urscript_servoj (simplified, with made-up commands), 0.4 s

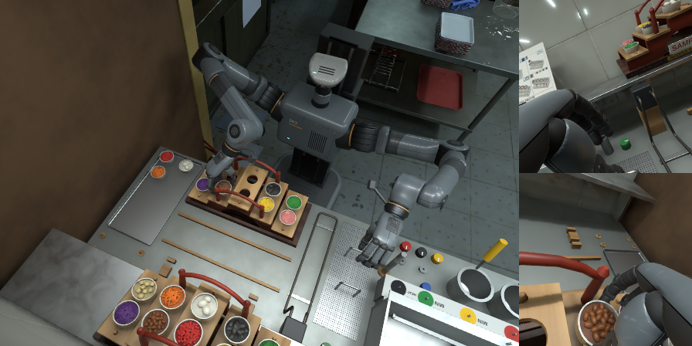R joints 139 78 -111 127 92 -79 112, 531 -147 906, 8 17 -98, 79 -61 -4, 33, tips 17 12 124, 26 78 125, 6 44 65, -13 42 58. L joints 130 118 -105 108 -88 50 -145, 551 346 980, 44 -19 -88, -89 -21 -41, 36, tips 17 -20 124, 26 -73 125, 6 -73 125, -15 -73 121. Torso joints 347. Base. Camera 980 220 1869, -49 -25 -84, -49 87 3
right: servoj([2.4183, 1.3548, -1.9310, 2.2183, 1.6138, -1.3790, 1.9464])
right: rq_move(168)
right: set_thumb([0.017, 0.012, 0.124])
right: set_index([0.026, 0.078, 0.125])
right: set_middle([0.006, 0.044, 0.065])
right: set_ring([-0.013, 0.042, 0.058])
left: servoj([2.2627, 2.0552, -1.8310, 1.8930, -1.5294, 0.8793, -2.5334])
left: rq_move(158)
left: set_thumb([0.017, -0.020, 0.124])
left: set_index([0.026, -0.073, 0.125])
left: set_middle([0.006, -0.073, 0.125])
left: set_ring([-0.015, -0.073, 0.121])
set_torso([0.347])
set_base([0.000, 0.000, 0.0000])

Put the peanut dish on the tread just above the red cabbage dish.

right: servoj([2.4259, 1.3533, -1.9203, 2.2041, 1.6289, -1.3915, 1.9328])
right: rq_move(150)
right: set_thumb([0.016, 0.008, 0.124])
right: set_index([0.027, 0.083, 0.125])
right: set_middle([0.006, 0.044, 0.071])
right: set_ring([-0.013, 0.041, 0.063])
left: rq_move(159)
left: set_index([0.026, -0.074, 0.125])
